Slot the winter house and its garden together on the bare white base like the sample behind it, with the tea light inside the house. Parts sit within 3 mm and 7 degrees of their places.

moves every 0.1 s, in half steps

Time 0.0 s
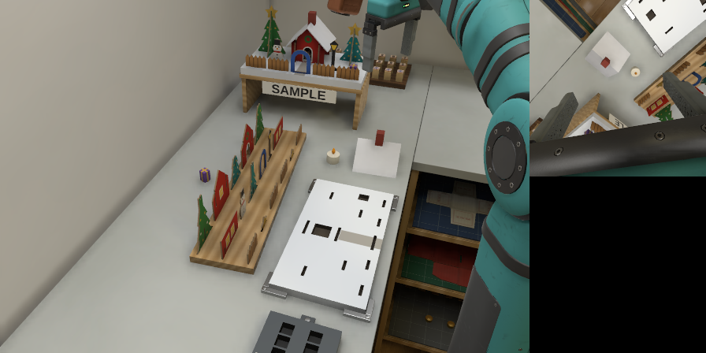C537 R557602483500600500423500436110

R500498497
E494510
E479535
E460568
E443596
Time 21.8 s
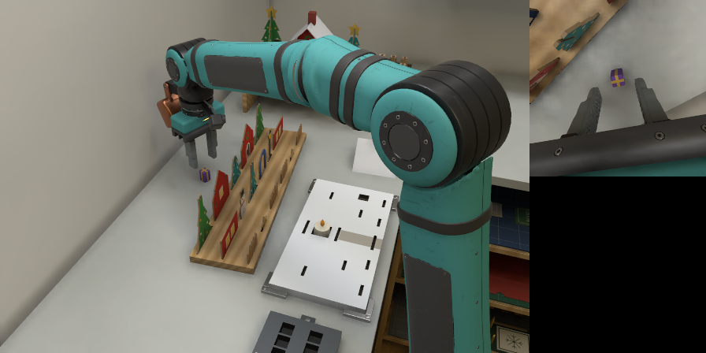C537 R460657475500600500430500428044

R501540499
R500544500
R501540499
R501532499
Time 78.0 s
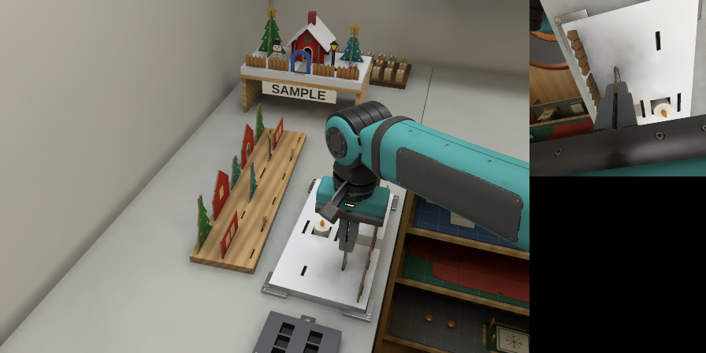C537 R530654405500600500406500534002

hold
hold
hold
hold
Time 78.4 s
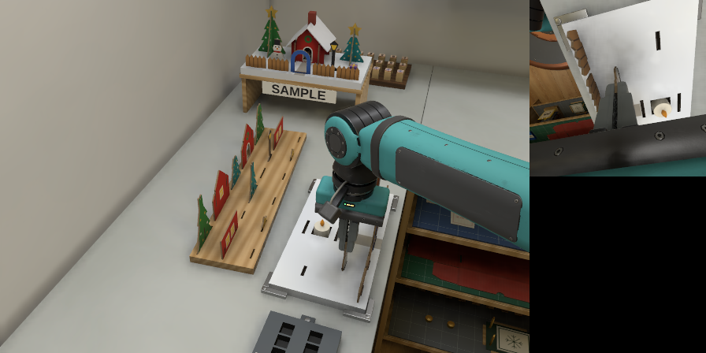C537 R530654405500600500406500534002

R500500500500502500524
hold
hold
hold
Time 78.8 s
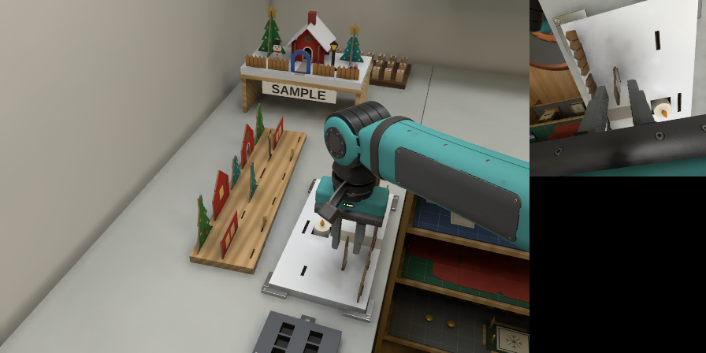C537 R530654405500600500406500535026

R502488499
R502468499
R499442503
R495414510
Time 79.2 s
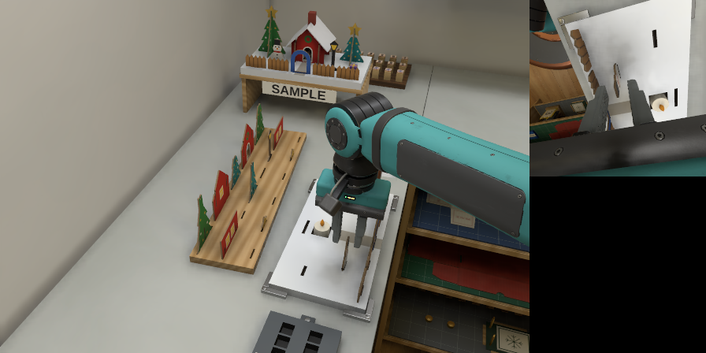C537 R530649405500600500406500535026

R488402530500498500500
R478406562
R466426592
R455454616500498500500
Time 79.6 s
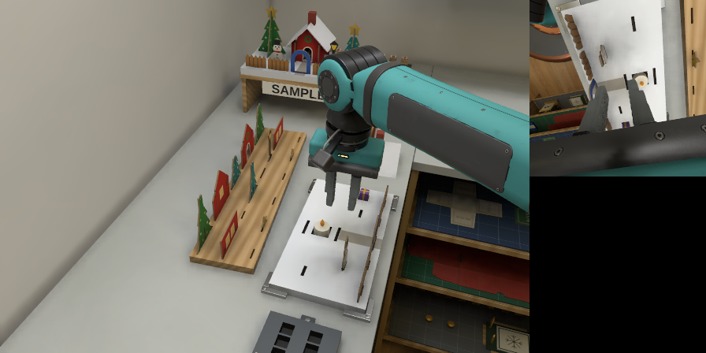C537 R527635415500600500406500534026

R451476630500496500500
R449490635
R449496637500496500500
R449500634500496500500
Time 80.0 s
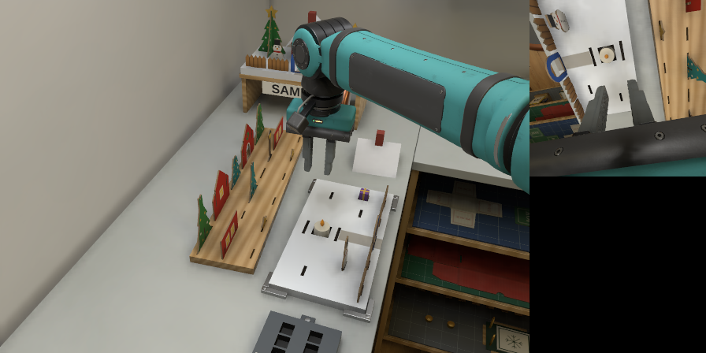C537 R518633436500600500405501532026

R448500634501496502500
R450500633503496501500
R449498634503496501500
R449500634502496499500
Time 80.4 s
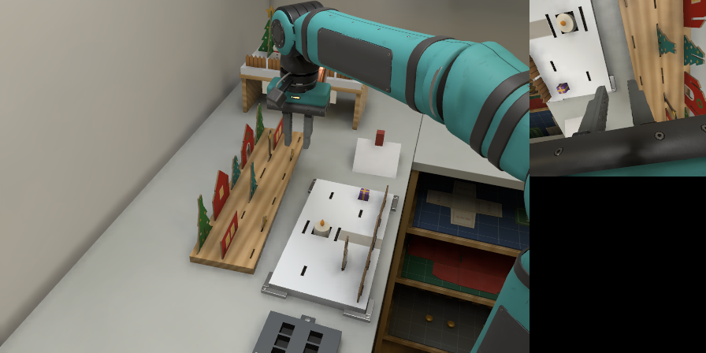C537 R510633458500600500405500530026

R448500636500496500500
R449502633500496500500
R451510630501496502500
R453522622502496501500
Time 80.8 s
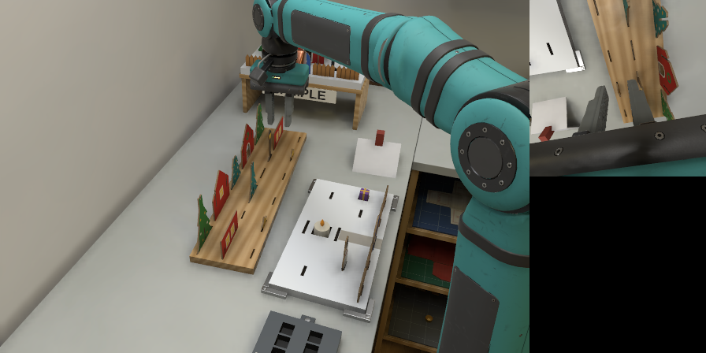C537 R502634480500600499404500528026

R461536601
R473546568
R486542533
R496526509
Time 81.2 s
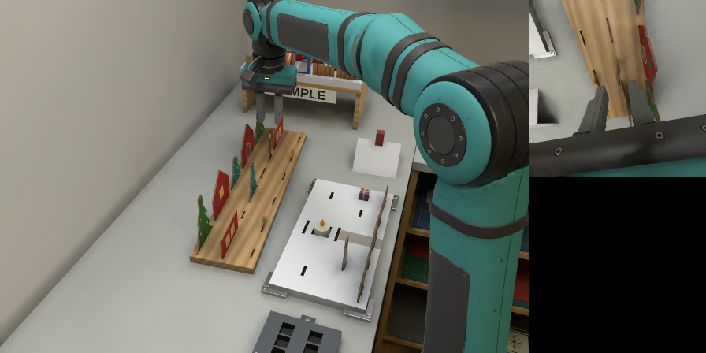C537 R497641491500600500404500527026

R498512501
R499502498500500500500
hold
hold
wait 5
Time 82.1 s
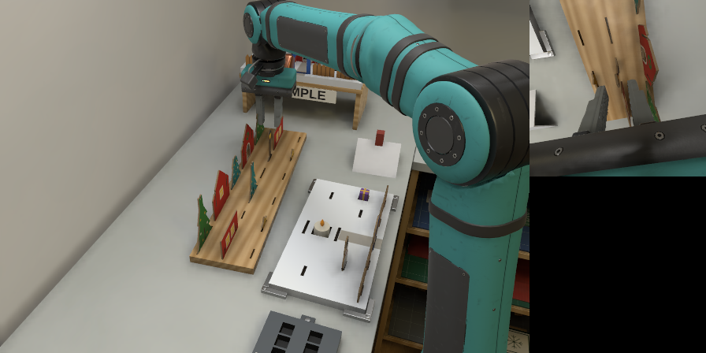C537 R497642491500600500404500527026

R501510496
R501524496
R501536496
R499540498
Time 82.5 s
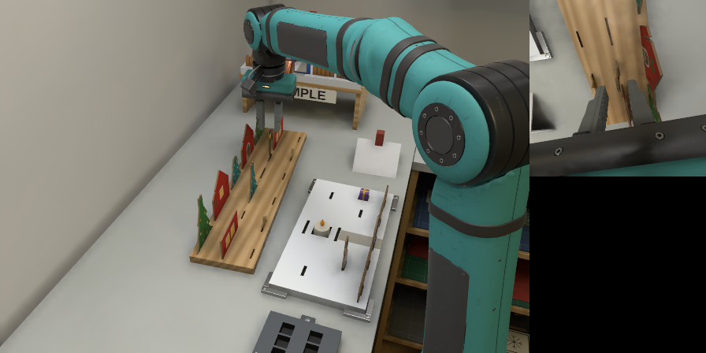C537 R497646491500600500404500527026

R499538498
R499530498
R499518498
hold
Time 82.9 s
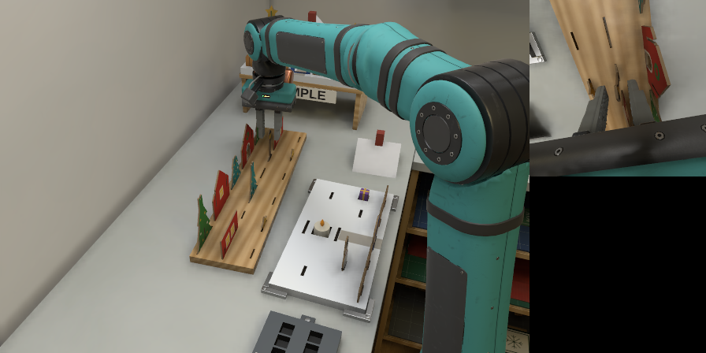C537 R497651491500600500404500527026

hold
hold
hold
R501496498500500500474
hold
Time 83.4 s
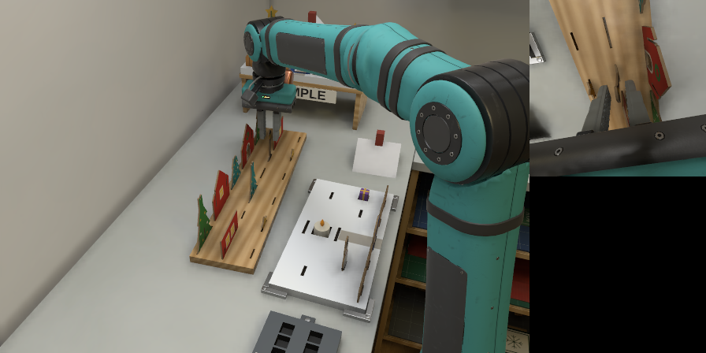C537 R497651491500600500404500527010

hold
hold
R499488498
R499470498
R506452490
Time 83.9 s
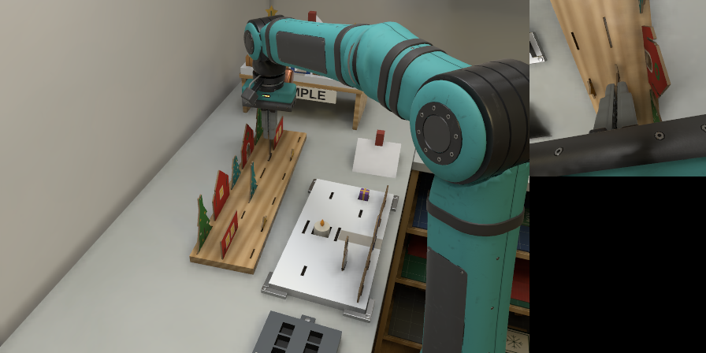C537 R497650491500600500404500527002

R518442476
R539442454
R560450432500502500500
R577462412500504500500
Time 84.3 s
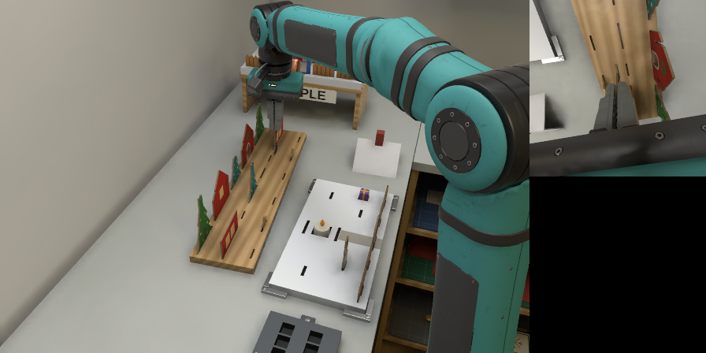C537 R502641486500600500404500527002

R587474403500506500500
R591482397
R590488396499506498500
R592492397499506498500
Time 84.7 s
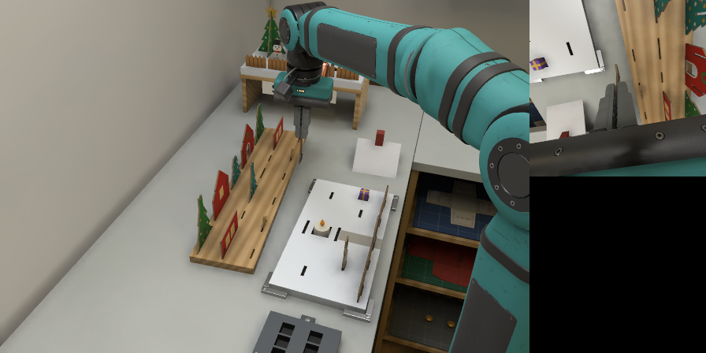C537 R516638470499600500404499530002

R591494396499506498500
R593498397500506500500
R592502396
R589512400500504500500
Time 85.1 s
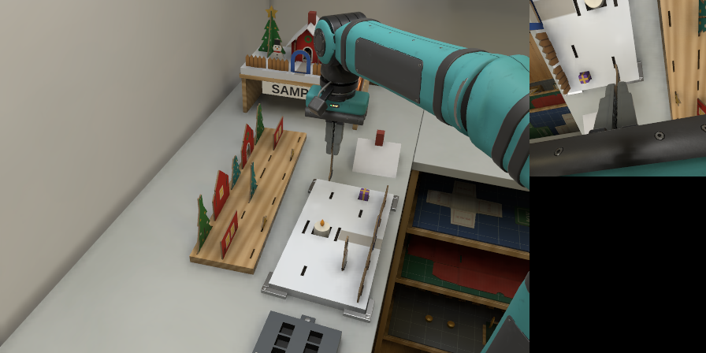C537 R531638454499600500406499533002

R582522406499504498500
R567534425
R544540450
R523534475
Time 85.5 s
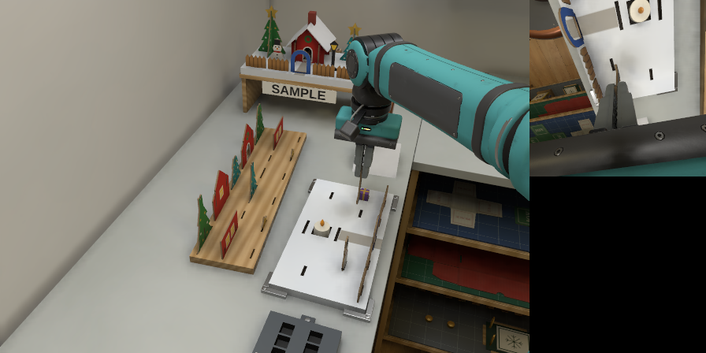C537 R542643441500600500406500535002

R509522490
hold
hold
hold
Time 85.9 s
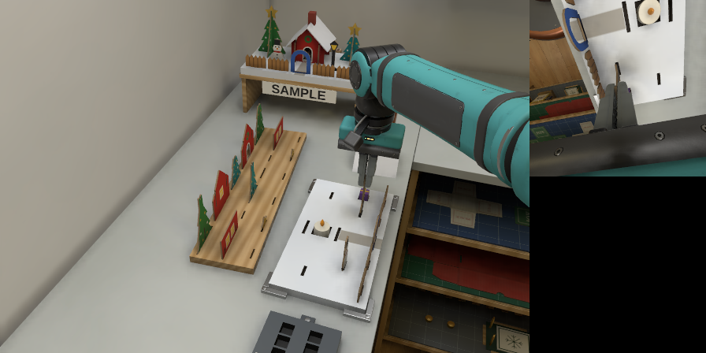C537 R543646440500600500406500534002

hold
R499504498
R499510498
R499518498
R500520500
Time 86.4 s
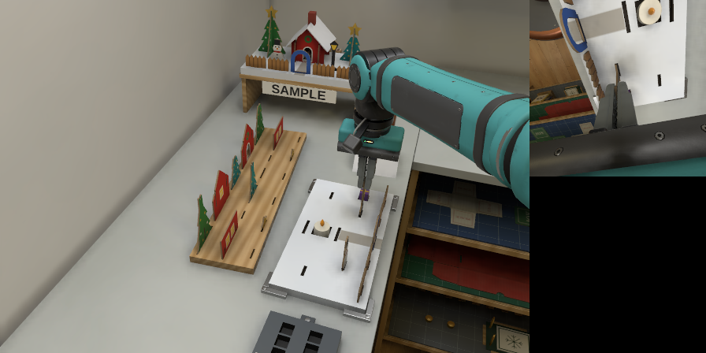C537 R543648440500600500406500534002

R500520500
R499518498
R501512497
R501506497
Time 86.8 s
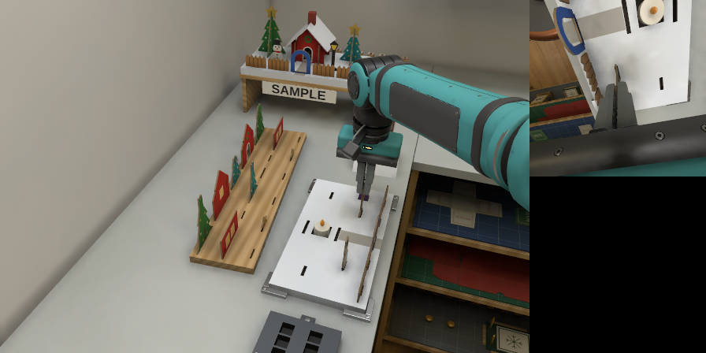C537 R543651440500600500406500534002

hold
hold
hold
hold
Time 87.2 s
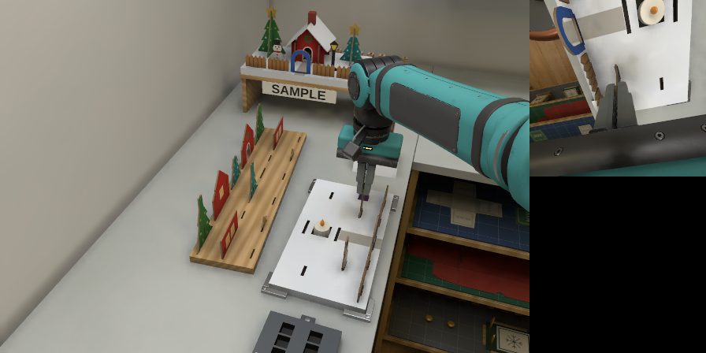C537 R543651440500600500406500534002

hold
hold
R500500500500500500524
hold
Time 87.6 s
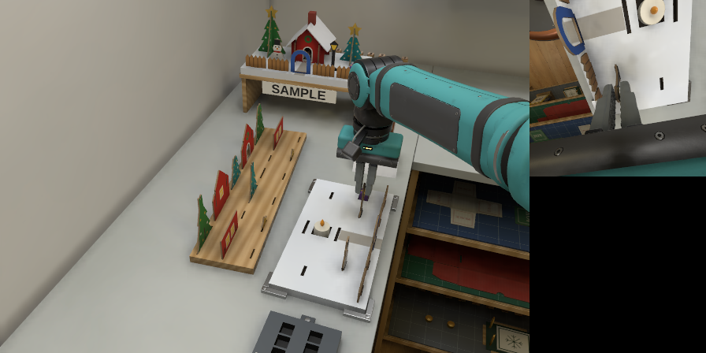C537 R543651440500600500406500534019

hold
R501498497
R501496497
R501480497
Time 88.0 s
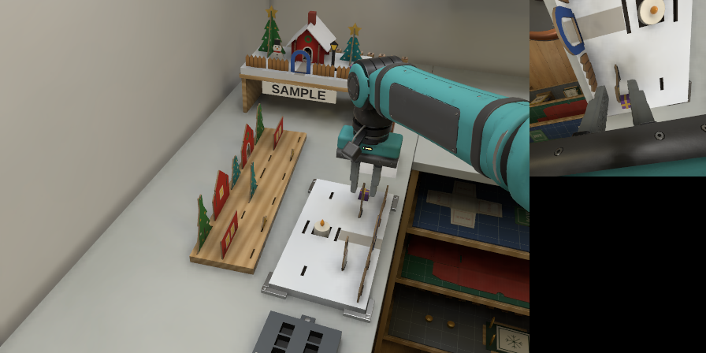C537 R543651440500600500406500534026

R501456497
R494424502
R485400506
R458400518
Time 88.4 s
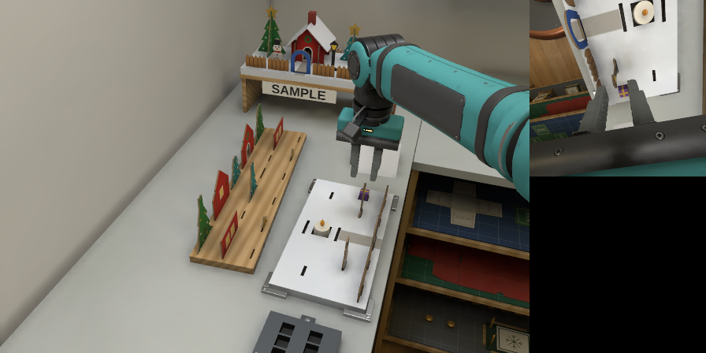C537 R542639441500600500406500535026

R428416531500498500500
R397450544500496500500
R377482554500494500500
R365502557501494502500
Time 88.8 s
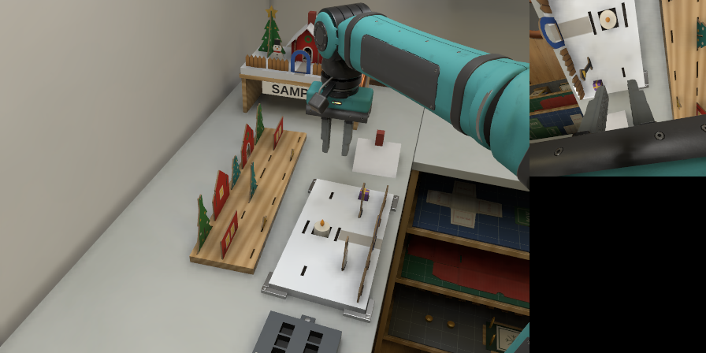C537 R526631448501600500405501533026

R364512558501494502500
R361514558
R361516558501494502500
R362516559
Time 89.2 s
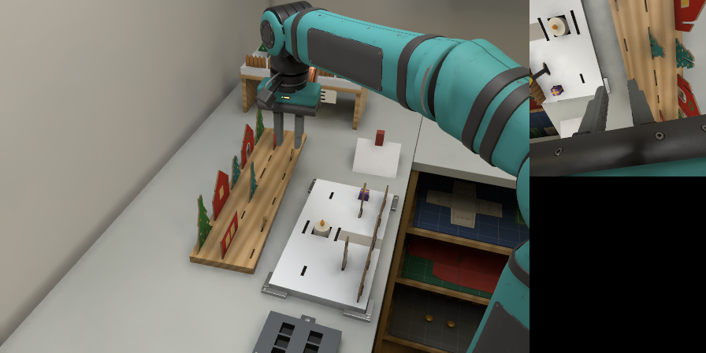C537 R504634457501600500404501530026

R361518559501494502500
R369528557
R378542551500496500500
R409552539
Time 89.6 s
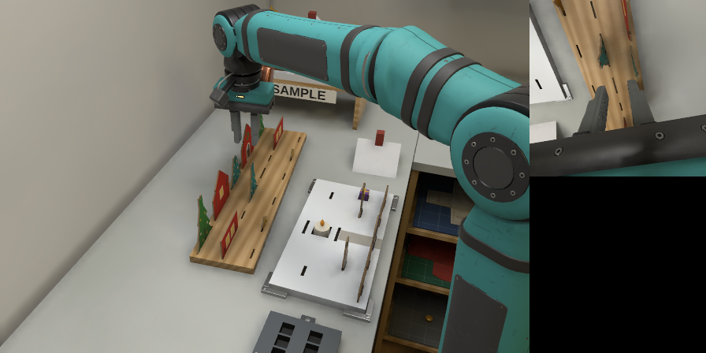C537 R483639466501600500404501527026

R445556524501498502500
R476542509
R494524502
hold
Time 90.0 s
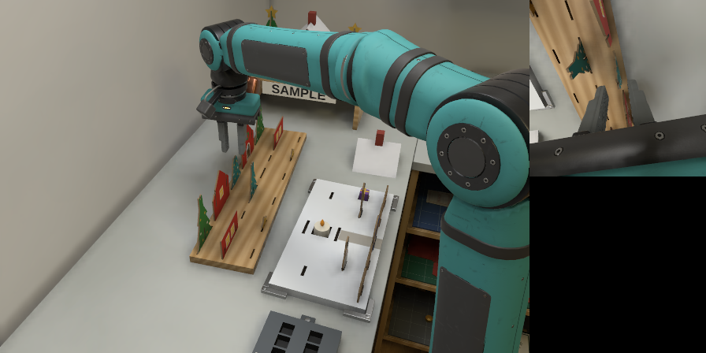C537 R478645469500600500404500527026

hold
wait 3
R501510498
R501524498
R501538498
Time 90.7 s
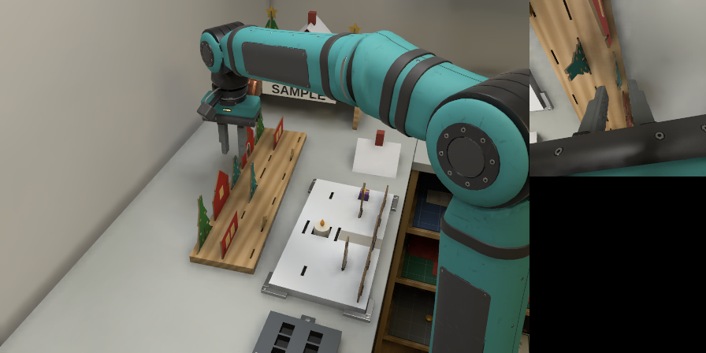C537 R478647469500600500404500527026

R499542498
R501540498
R501530498
R501518498
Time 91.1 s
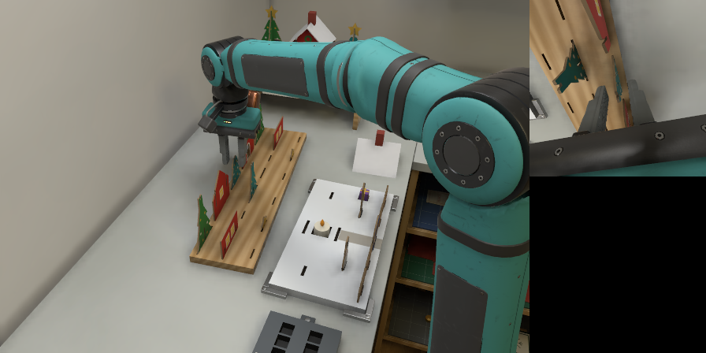C537 R478654469500600500404500527026

R501508498
hold
hold
hold
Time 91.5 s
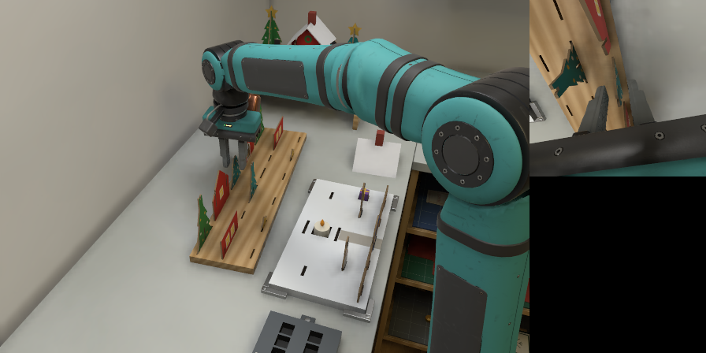C537 R478655468500600500404500527026

R502498499500500500474
hold
hold
hold
R499486498
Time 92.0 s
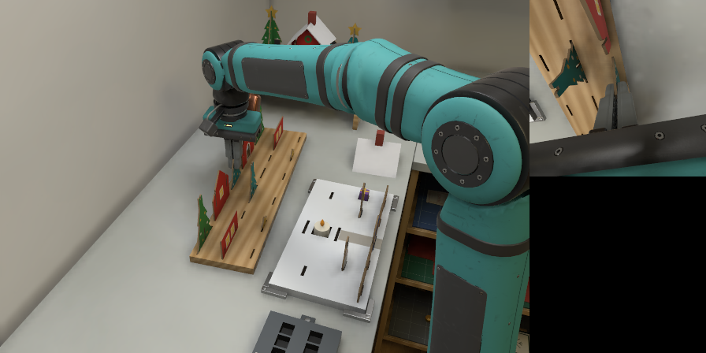C537 R478655469500600500404500527003

R499468498
R501440498
R505410496
R515388496
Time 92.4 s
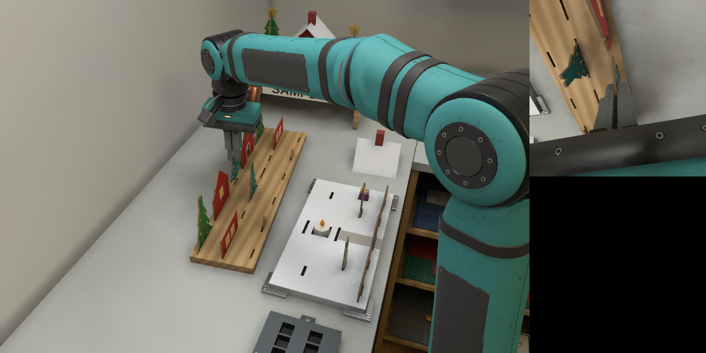C537 R478648469500600500404500527003

R530378490
R553388483
R582410475500502500500
R605446469500504500500
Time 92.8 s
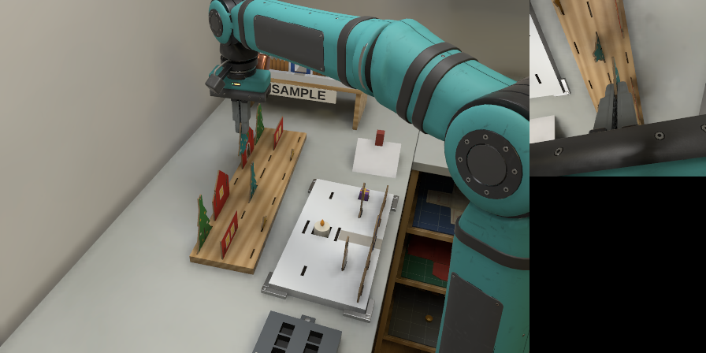C537 R485630467500600500404500527003

R619484467499506498500
R625516464499508498500
R625536465
R625548464500506500500
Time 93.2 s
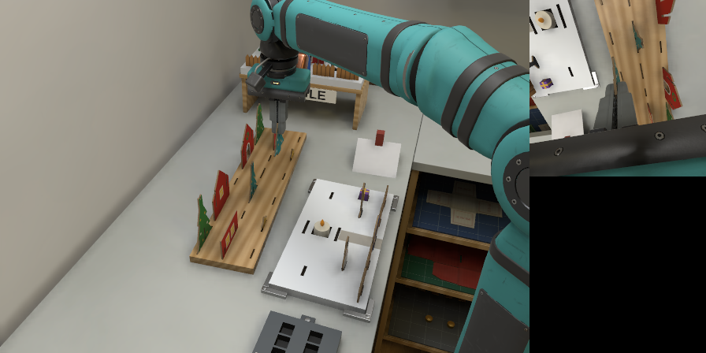C537 R504630461500600500405500530003

R621556466500506500500
R615564467500506500500
R606570469501506497500
R583572476501504497500
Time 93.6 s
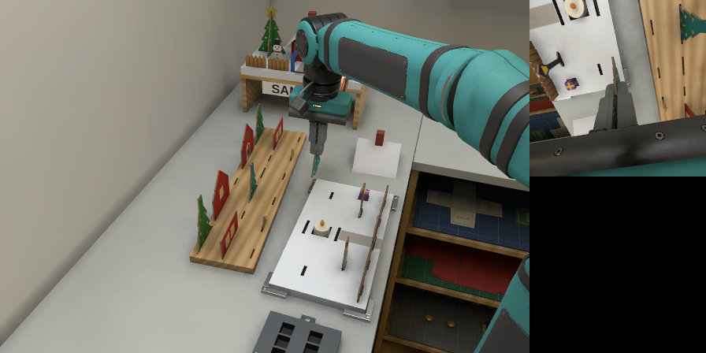C537 R523640456499600500406499533003

R553564483
R526548490
hold
R503510497
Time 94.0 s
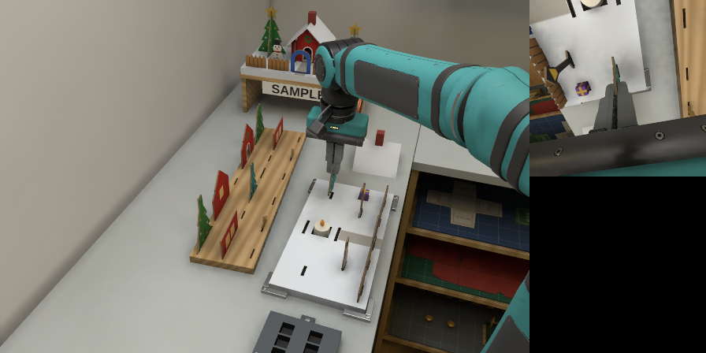C537 R530649454500600500406500534003

hold
hold
hold
R499504498
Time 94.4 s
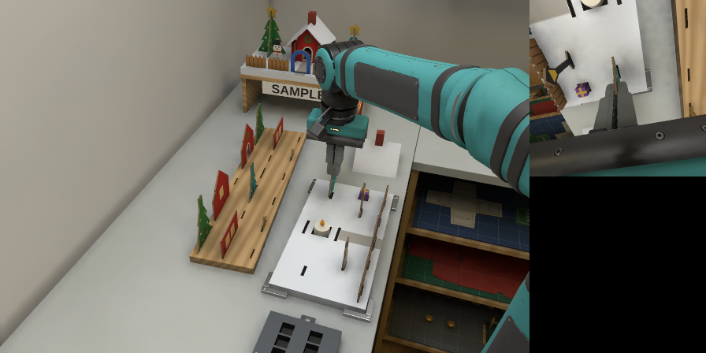C537 R530650454500600500406500534003

R499510498
R501516497
R501518497
R501520497
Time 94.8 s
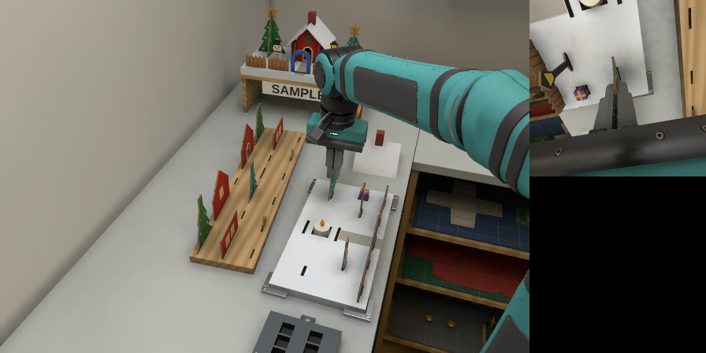C537 R530652454500600500406500534003

R499518498
R499514498
hold
hold
